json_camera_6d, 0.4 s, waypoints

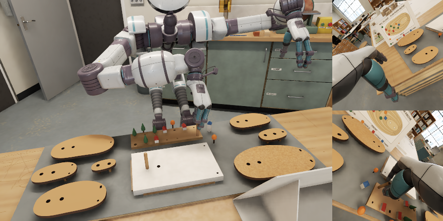R 129 48 930, -12 87 49, 16 50 -85, 14, tips 22 34 153, 23 83 155, 9 54 93. L 562 -231 1014, 6 86 51, -15 -50 85, 119, tips 21 14 152, 30 -130 154, 6 -130 154. Base. Camera 1393, -6 -86 -51
{"right": {"position": [0.129, 0.048, 0.930], "rotation": [0.980, 0.022, 0.198, 0.161, 0.499, -0.852], "gripper": 0.014, "thumb": [0.022, 0.034, 0.153], "index": [0.023, 0.083, 0.155], "middle": [0.009, 0.054, 0.093]}, "left": {"position": [0.562, -0.231, 1.014], "rotation": [-0.987, 0.128, -0.099, -0.150, -0.498, 0.854], "gripper": 0.119, "thumb": [0.021, 0.014, 0.152], "index": [0.030, -0.130, 0.154], "middle": [0.006, -0.130, 0.154]}, "base": [0.000, 0.000, 0.000]}

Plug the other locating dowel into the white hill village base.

{"right": {"position": [0.129, 0.048, 0.930], "rotation": [0.980, 0.022, 0.198, 0.161, 0.499, -0.852], "gripper": 0.005, "thumb": [0.022, 0.040, 0.153], "index": [0.024, 0.074, 0.155], "middle": [0.009, 0.054, 0.093]}, "left": {"position": [0.562, -0.231, 1.014], "rotation": [-0.987, 0.128, -0.099, -0.150, -0.498, 0.854], "gripper": 0.119, "thumb": [0.021, 0.013, 0.152], "index": [0.030, -0.130, 0.154], "middle": [0.006, -0.130, 0.154]}, "base": [0.000, 0.000, 0.000]}
